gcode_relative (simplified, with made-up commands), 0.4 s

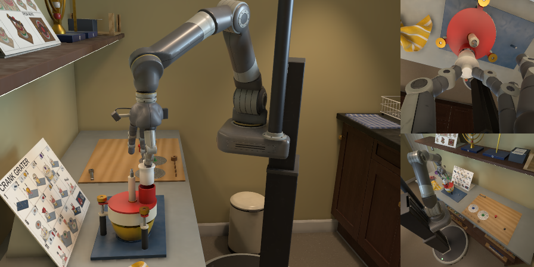R 295 533 274, 1 0 -100, 58 -82 1, 16, tips 0 -21 175, 30 95 176, 0 17 177, -30 95 176. Base. Camera -135 1535 672, 24 -93 -28, -96 -26 3

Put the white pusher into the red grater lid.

G91 G1 X0.2 Y-0.7 Z-3.4 A0.0 B0.0 C0.0 S1.0
